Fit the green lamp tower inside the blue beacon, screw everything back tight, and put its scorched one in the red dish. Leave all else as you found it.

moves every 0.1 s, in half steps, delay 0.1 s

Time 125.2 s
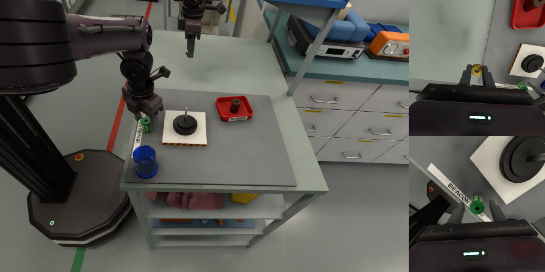C552 R470641367500600500582500443058e458536303 L500614429500600500509500400024e444524473

R496502498500500500500
hold
R498498500500500500466
hold
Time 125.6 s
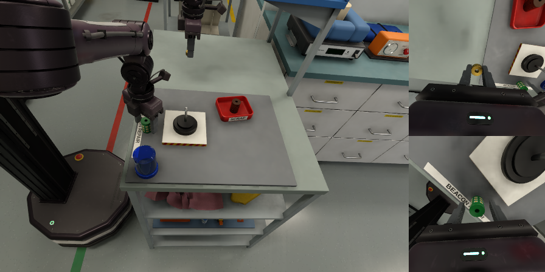C552 R470643366500600500582500443058e458537303 L500614428500600500509500400024e444524473

hold
hold
hold
hold
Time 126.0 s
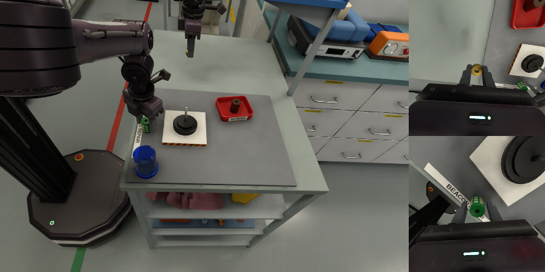C552 R470643367500600500582500443038e458537303 L500614429500600500509500400024e444524473

hold
hold
R498498498500500500494
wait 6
R500480500
R504458500500498500500
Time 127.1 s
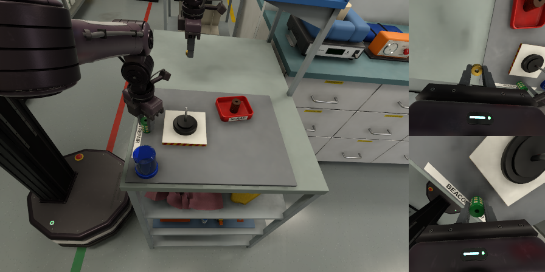C552 R470643367500600500582500443030e458537303 L500614429500600500509500400024e444524473

R520438501500490500500
R538426504500480500500e488452507
R553424507500474500500
R559428508500470500500
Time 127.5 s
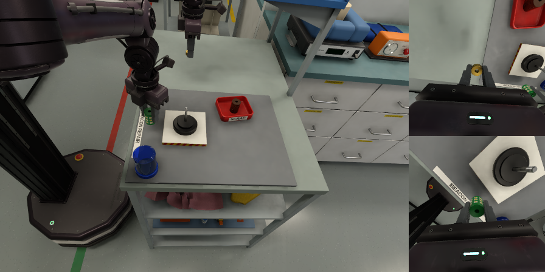C552 R475630367500600500587500450030e456529303 L500614428500600500509500400024e444524473

R563430508500470500500
R565432506500470500500
R569440508500466500500
R569456508500464498500
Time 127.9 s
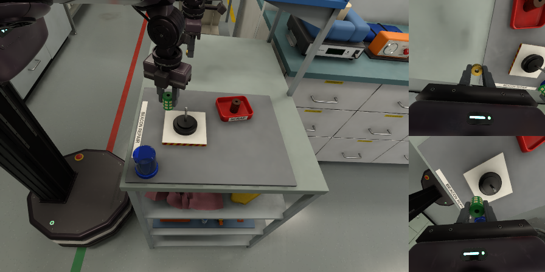C552 R489615369500600500596500471030e454521307 L500614429500600500509500400024e444524473

R548492505500474498500
R526526500500486500500
R510534499
R502526498
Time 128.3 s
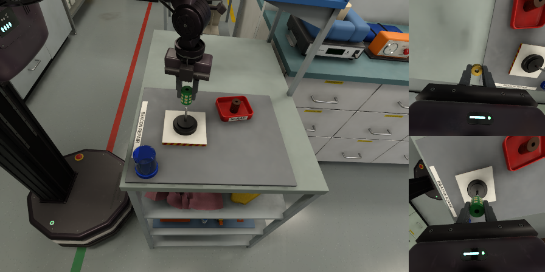C552 R501613371500600500600500491030e455520315 L500614429500600500509500400024e443524473

R496514498
hold
hold
R498498498
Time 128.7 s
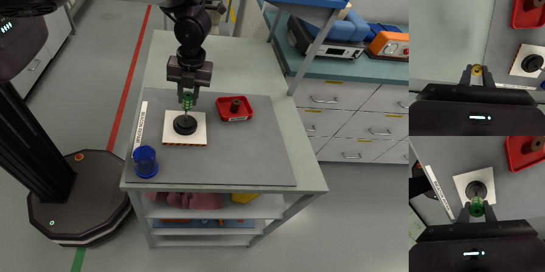C552 R501616371500600500600500491030e456522315 L500614428500600500509500400024e443524473

hold
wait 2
R496498496
hold
hold
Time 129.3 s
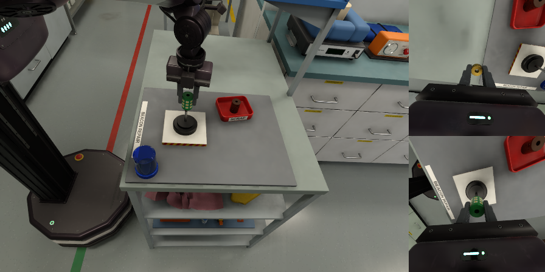C552 R501616370500600500600500491030e456522315 L500614429500600500509500400024e443524473

hold
R496504498
R494510500
R494512498
R496510498
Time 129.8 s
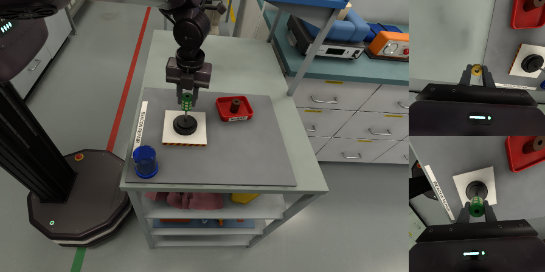C552 R501618371500600500600500491030e456522315 L500614429500600500509500400024e443524473

hold
hold
hold
R496520498
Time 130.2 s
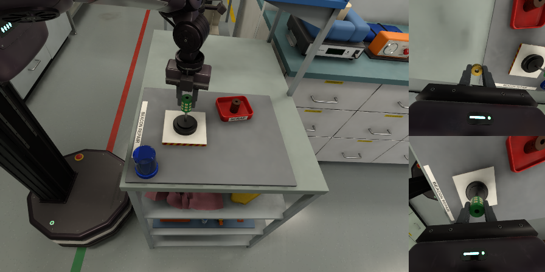C552 R501619371500600500600500491030e456523315 L500614429500600500509500400024e443524473

R498542498
R498552498
R498550498
R498538498
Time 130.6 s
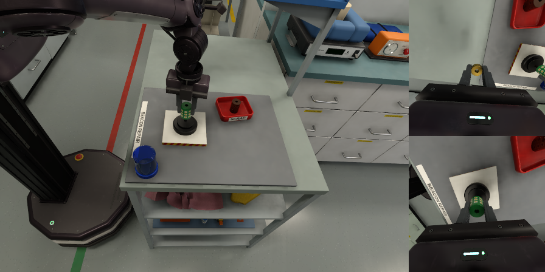C552 R501628371500600500600500491030e458527316 L500614429500600500509500400024e443524473

R496524498500500498518
R496512498
hold
hold
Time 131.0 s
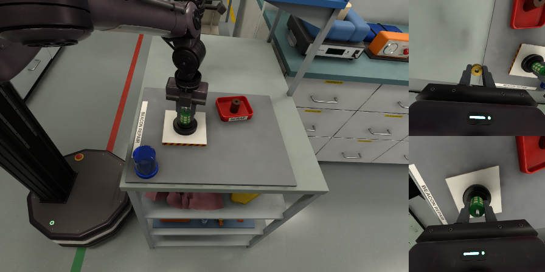C552 R501633371501600500600499491031e459531316 L500614429500600500509500400024e443524473

hold
hold
hold
hold
R498476498
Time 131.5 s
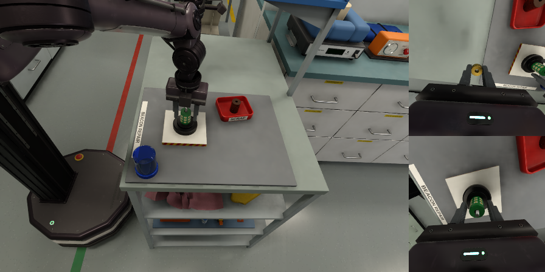C552 R501633371500600500600500491048e459531316 L500614429500600500509500400024e443524473

R496452496500500500532 L498498494
R491434487500498500500 L496498476
R482430471500496500500e482456471 L497498454
R466450444502492500500e476460443 L499500426
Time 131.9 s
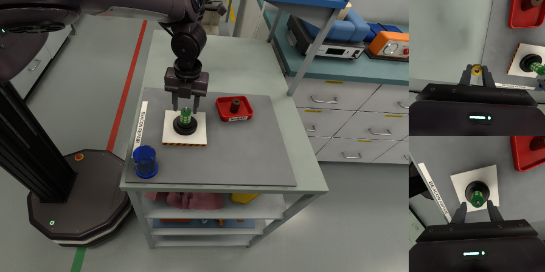C552 R500622369501600500600499492048e457526314 L500614425500600500509500400024e444524472

R453478419500490500500 L498500406
R446494409500490500500 L497502396e536502428
R446496411500490502500 L499500396e531502424
R444496413500488502500 L498502400e529508420
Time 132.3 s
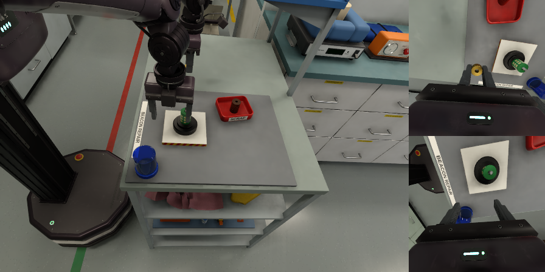C552 R490617352501600500600499499080e450519297 L500614405500600500509500400024e451524460

R445500417500488500500 L498502402e525510418
R451504425500490500500 L498502400e521512413
R458508437498492500500 L498506404e515514413
R473516458498494500500e484524465 L499510420
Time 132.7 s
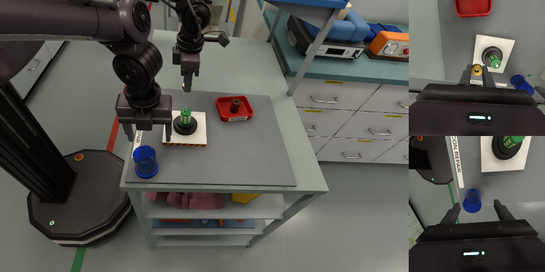C552 R479618334501600501600499508080e440518279 L500615382499600500509500400024e456525442

R487520481e501532480 L500514440
R494514496e506520494 L500520468
L498520492
L496512502
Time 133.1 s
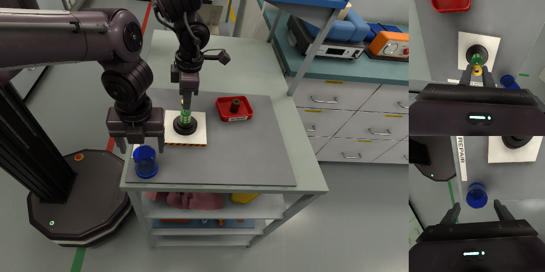C552 R476622330501600500600499510080e437522273 L500619370500600500509500400024e457528429

hold
hold
hold
hold
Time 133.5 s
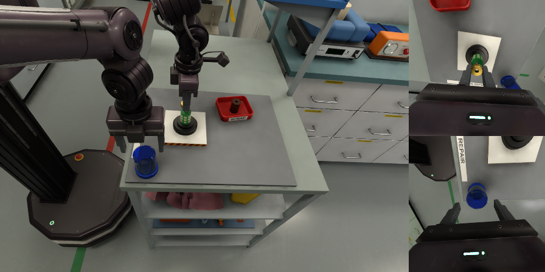C552 R476621330501600500600499510080e437522273 L500620371500600500509500400024e458529429

hold
R498498504
R498498506 L498498504
hold
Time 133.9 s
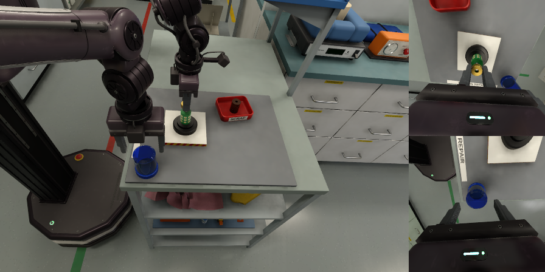C552 R476621330501600500600499510080e437522273 L500620371500600500509500400024e458529429

hold
hold
R496518502 L500504502
R496540502 L502510502
R498558502500500502500 L502514502
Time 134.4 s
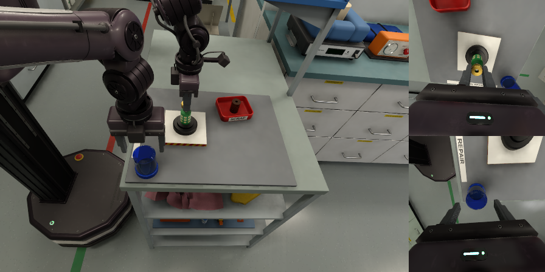C552 R476623330501600500600499510080e438523274 L500621371500600500509500400024e458530429

R498564502e524544506 L500514502
R498554502e518546499 L498512502
R496536502 L496510502
R498516502 L498506502500500498500
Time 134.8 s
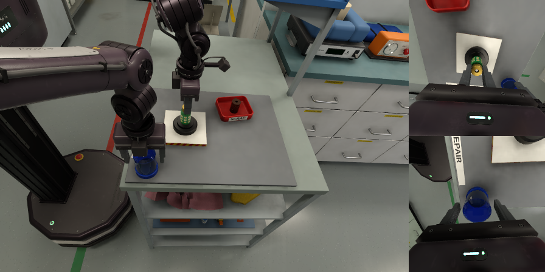C552 R476636330499600500600500510080e442531274 L501624371499600500509500400024e458532428

hold
hold
R498498502500500500471
hold
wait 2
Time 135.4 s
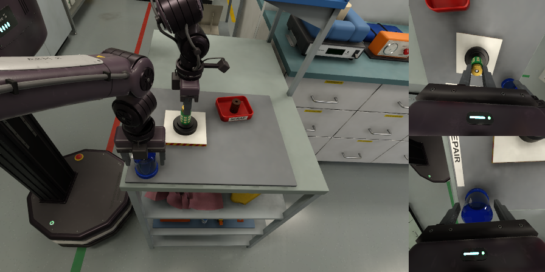C552 R476638330500600500600500510080e443533275 L501624371500600500509500400024e458532428

hold
hold
hold
hold
R498498502500500500492
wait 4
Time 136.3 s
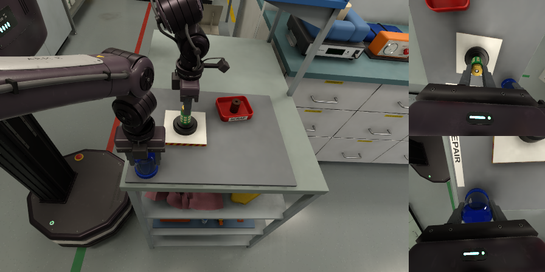C552 R476638331500600500600500510057e443533275 L501624371500600500509500400024e458532428

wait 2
L498502502500528500500
L498502500500558500500
L498502500500582498500
L498502500500600498500e491476485
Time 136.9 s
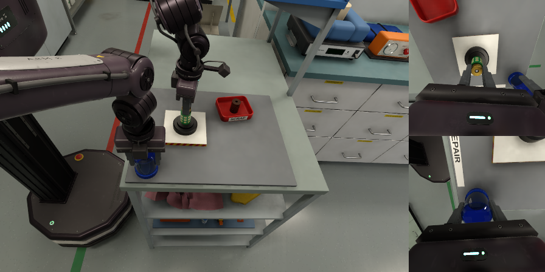C552 R476638331500600500600500510057e443533275 L501624370500600500480500402024e458531427

L498502500500610500500
L498502500500610500500
L496502500500610500500
L496502502500610500500
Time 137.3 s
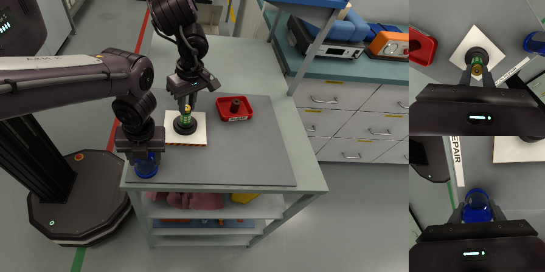C552 R476638331500600500600500510057e443533275 L501624370500600500415500447024e456525425

L496502502500610500500e498494492
L496502502500612500500e502504494
L496502502500610500500e502506496
L496502502500610500500e500504494
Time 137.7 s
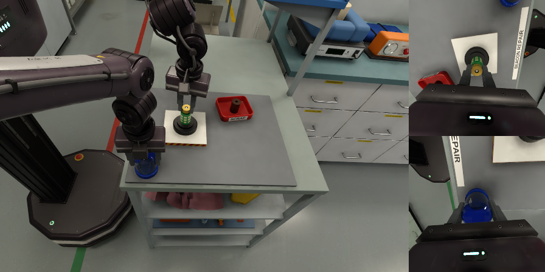C552 R476638331500600500600500510057e443533275 L501624370500600500404500528024e455522423

L496502502500610500500e502504496
L496502502500610500500e502504496
R498500500 L498502504500610500500e502504496
L498502504500610500500e500504496
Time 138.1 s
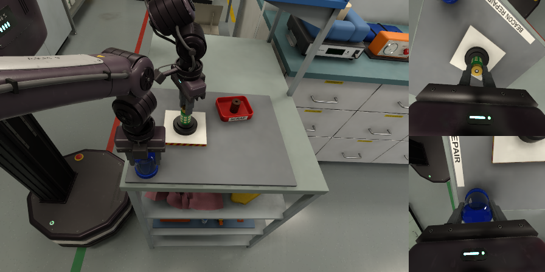C552 R476638331500600500600500510057e443533275 L500624370500600500456500590024e455522423

L498502504500610500500e502506496
L498502504500610500500e502504496
L498502504500610500500e502506496
L498502504500610500500e502506496
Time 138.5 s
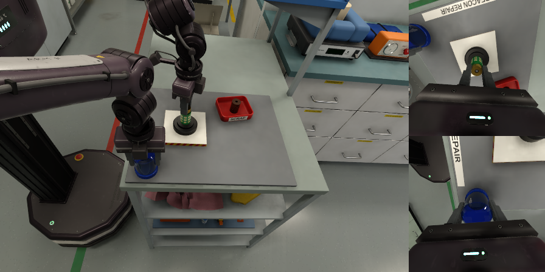C552 R476638330500600500600500510057e443533275 L500625371500600500537500593024e454522424

L498502502500608500500e502506496
L498502502500610500500e502506498
L500502502500610500500e502506494
L500502502500610500500e502506496
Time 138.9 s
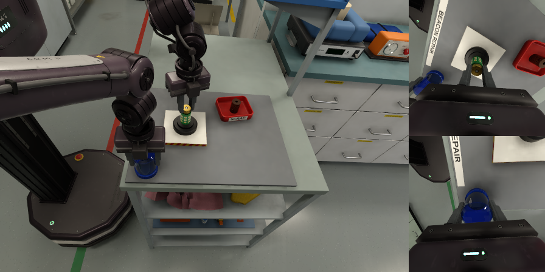C552 R476638330500600500600500510057e443533275 L501625371500600500594500535024e454522424

L500502502500610500500e502506494
L500502502500610500500e501504492
L500502502500610500500e502506494
L500502502500606500500
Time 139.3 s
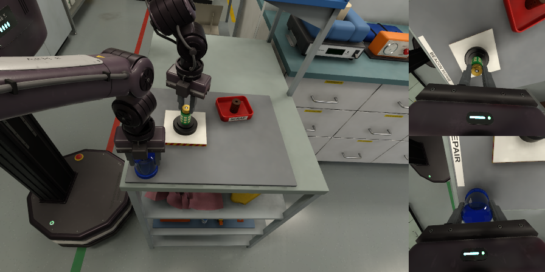C552 R476638330500600500600500510057e443533275 L501625371500600500589500454024e454522424

L498502500500590500500
L498502500500570500511
L498502502500540500500
hold
